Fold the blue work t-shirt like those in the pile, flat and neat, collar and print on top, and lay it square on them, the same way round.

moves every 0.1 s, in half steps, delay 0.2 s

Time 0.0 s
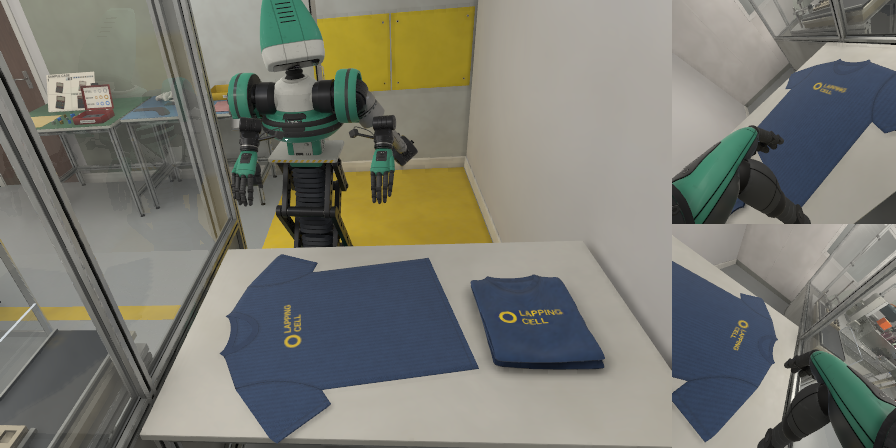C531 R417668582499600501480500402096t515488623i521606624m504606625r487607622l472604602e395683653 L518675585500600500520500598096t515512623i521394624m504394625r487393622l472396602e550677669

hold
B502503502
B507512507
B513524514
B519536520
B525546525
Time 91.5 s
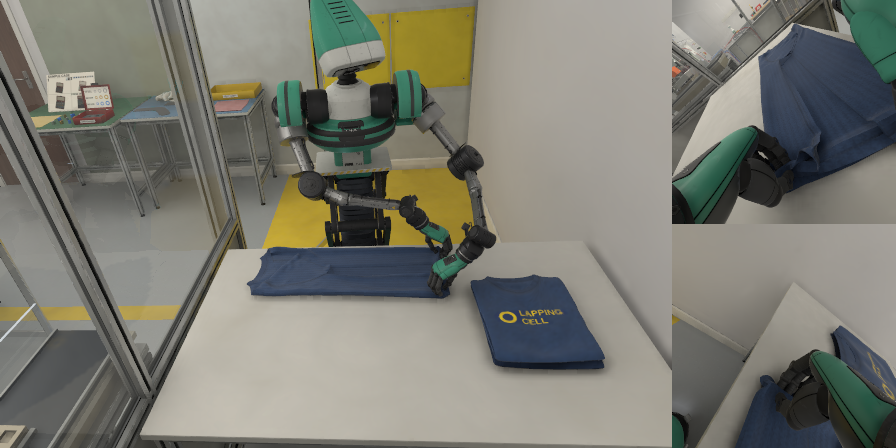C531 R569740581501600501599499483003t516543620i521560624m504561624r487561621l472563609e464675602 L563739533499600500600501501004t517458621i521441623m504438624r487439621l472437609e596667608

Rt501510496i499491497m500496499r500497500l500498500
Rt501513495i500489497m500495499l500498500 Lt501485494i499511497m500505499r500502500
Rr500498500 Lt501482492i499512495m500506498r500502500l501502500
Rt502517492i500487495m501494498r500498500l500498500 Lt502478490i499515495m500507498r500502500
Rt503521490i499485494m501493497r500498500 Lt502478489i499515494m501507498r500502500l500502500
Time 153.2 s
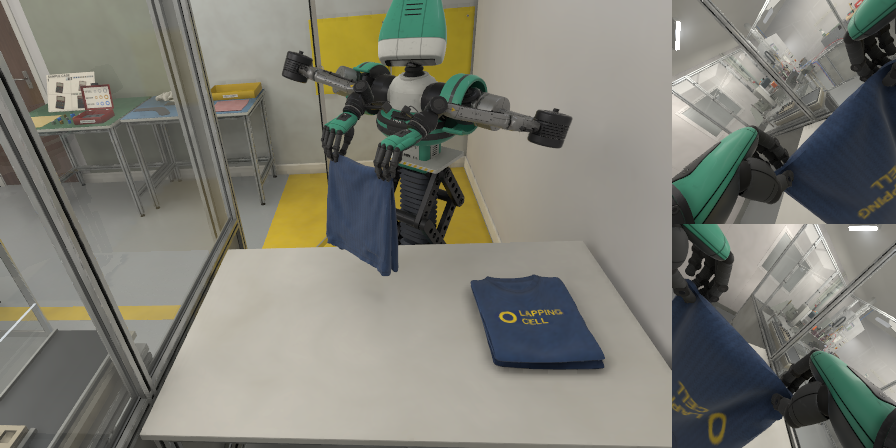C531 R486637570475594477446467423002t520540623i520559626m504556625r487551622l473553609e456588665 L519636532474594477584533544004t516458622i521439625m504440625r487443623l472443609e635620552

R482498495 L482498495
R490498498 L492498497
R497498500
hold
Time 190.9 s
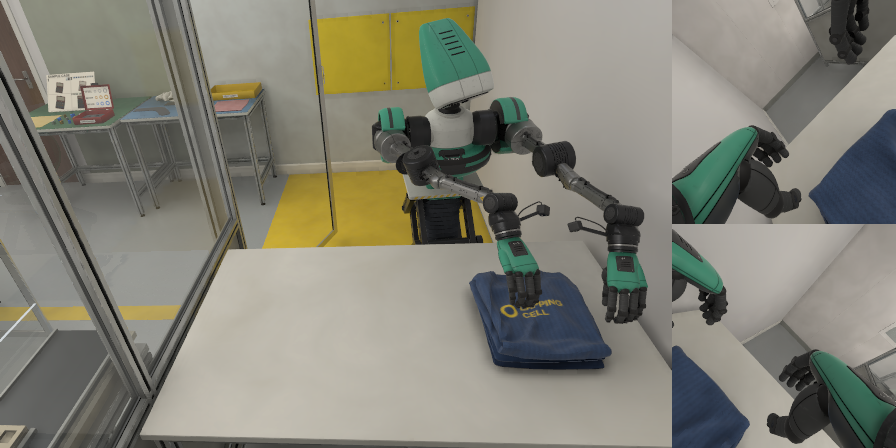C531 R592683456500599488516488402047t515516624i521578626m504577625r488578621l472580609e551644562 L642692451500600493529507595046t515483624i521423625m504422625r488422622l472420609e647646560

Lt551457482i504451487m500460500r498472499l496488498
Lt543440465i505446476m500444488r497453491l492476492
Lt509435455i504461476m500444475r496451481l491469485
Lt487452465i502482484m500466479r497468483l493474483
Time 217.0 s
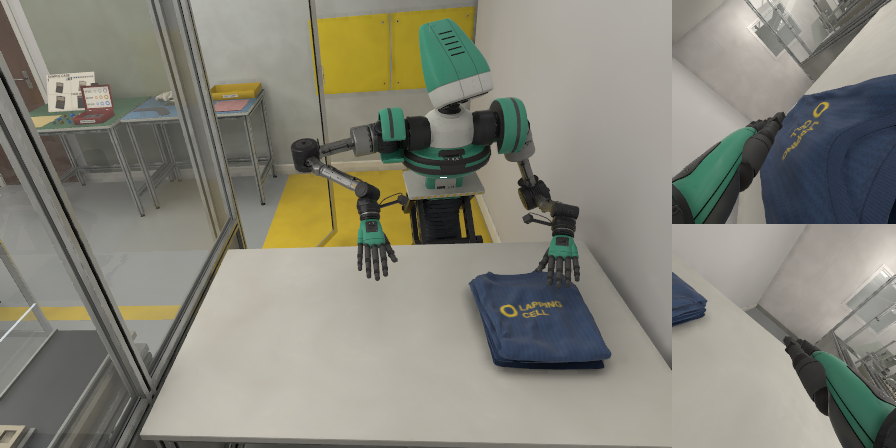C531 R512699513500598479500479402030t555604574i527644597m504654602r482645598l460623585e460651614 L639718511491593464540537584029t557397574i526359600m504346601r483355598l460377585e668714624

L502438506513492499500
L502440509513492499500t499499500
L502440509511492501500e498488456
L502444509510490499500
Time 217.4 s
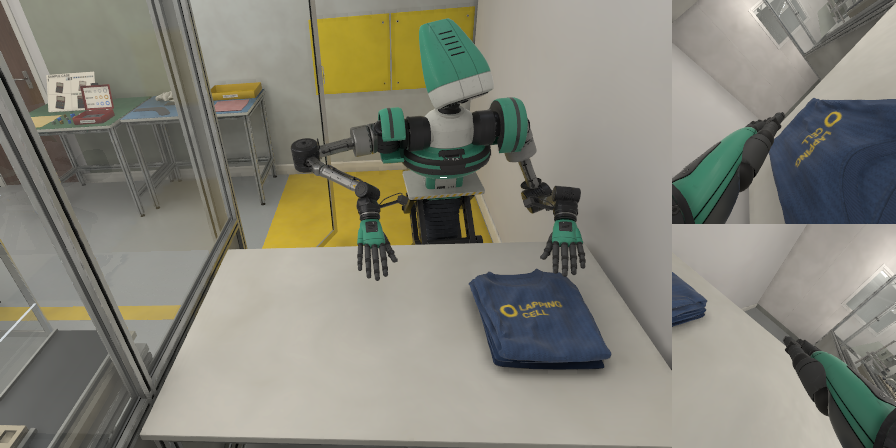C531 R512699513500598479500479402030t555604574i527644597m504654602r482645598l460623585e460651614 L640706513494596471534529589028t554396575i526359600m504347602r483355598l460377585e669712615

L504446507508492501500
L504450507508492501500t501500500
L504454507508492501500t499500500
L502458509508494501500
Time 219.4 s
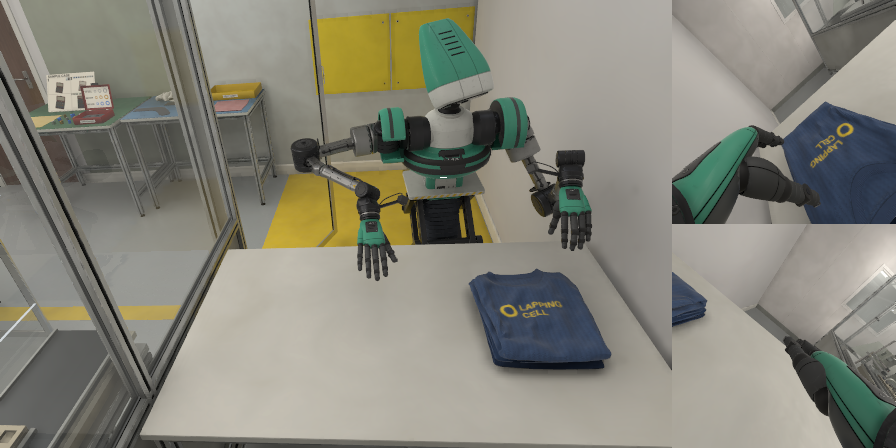C531 R512699513500598479500479402030t555604574i527644597m504654602r482645598l460623585e460651614 L641685517496599483523517596096t524506625i521397625m504392625r487387620l470392600e669705599

Rt511492505i499495506m500497503r500501498 Lr500501500l502503502
Rt523467520i497484516m500489510r501496504l501499502 Ll501501501
Rt514438538i495475521m500475518r502487512l503497505
Rt479416543i495469520m500463518r504473518l507491510
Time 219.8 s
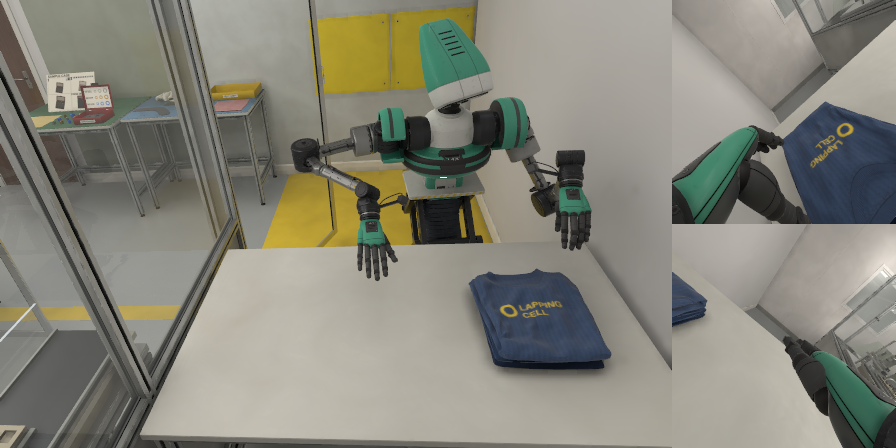C531 R512699513500598479500479402032t562599577i526641600m504652604r482644598l460623585e460651614 L641685517496599483523517596096t515512623i521396625m504393626r487393622l472396602e669705599

Rt441415529m500467512r504471515l510485514
Rt450445511i499488506m500479505r503478509l508488510
Rt468472499r501490503
Rt488490498l502496503
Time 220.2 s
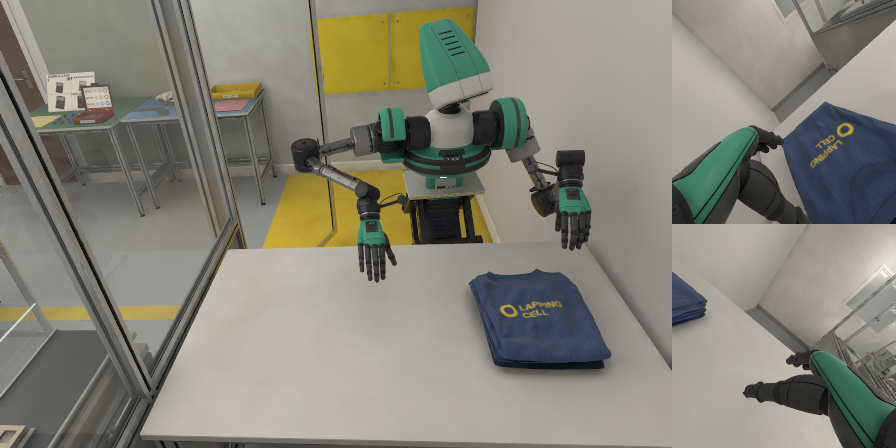C531 R512699513500598479500479402090t536504626i521608623m504611624r487613620l469611597e460651614 L641685517496598483523517596096t515512623i521396625m504393626r487393622l472396603e669705599

Rl501497502
hold
hold
Rt499500500
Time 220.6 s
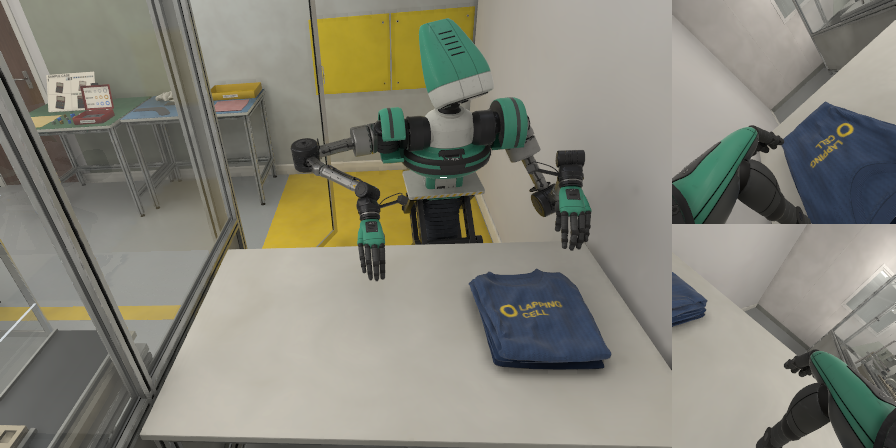C531 R512699513500598479500479402096t516488623i521604625m504606625r487607622l472605602e460651614 L641685517496598483523517596096t515512623i521396625m504393626r487393622l472396603e669705599

hold
hold
hold
hold
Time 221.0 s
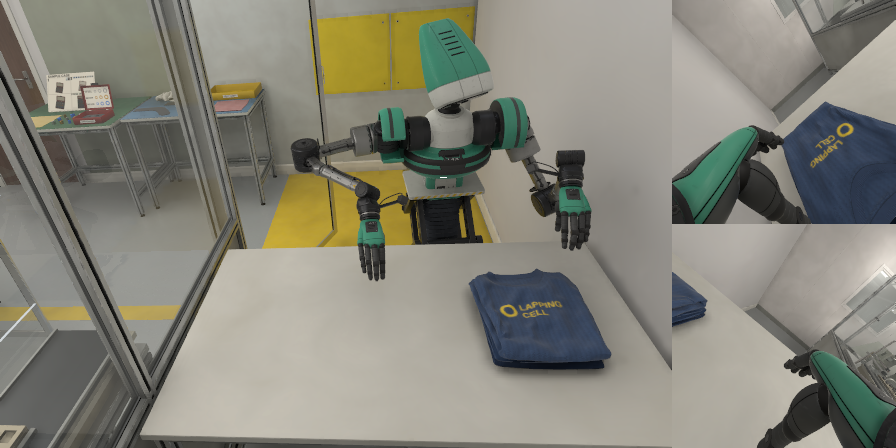C531 R512699513500598479500479402096t515488623i521604625m504606625r487607622l472604602e460651614 L641685517496599483523517596096t515512623i521396625m504393626r487393622l472396603e669705599

hold
hold
hold
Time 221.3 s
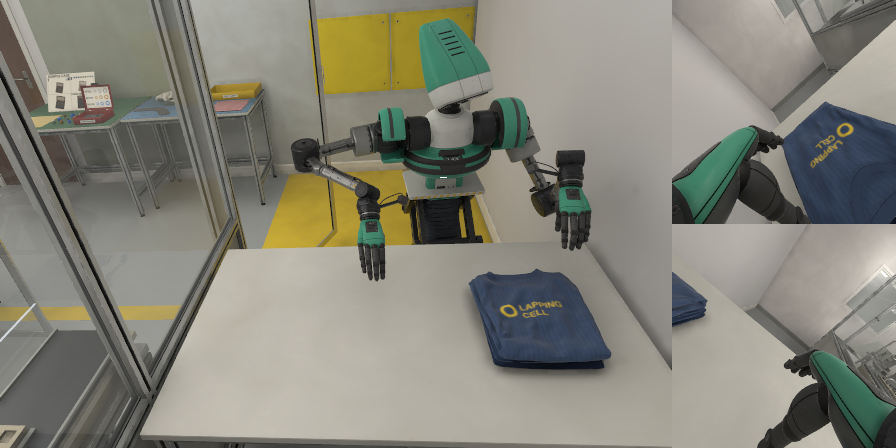C531 R512699513500598479500479402096t515488623i521604625m504606625r487607622l472604602e460651614 L641685517496598483523517596096t515512623i521396625m504393626r487393622l472396603e669705599

hold
hold
hold
hold
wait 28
done
